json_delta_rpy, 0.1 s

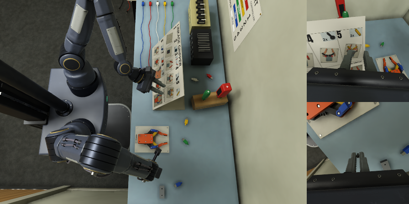R 405 -308 870, 1 0 -100, 91 -41 1, 8. L 473 61 1036, 76 -25 -61, -31 -95 0, 28. Base. Camera 431 -277 1917, 0 30 -96, 100 -3 -1

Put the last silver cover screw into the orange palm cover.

{"right": {"position": {"x": -7.9, "y": 20.4, "z": 1.8}, "rotation": {"roll": -0.4, "pitch": -0.3, "yaw": -3.2}, "grip": 0.00}}
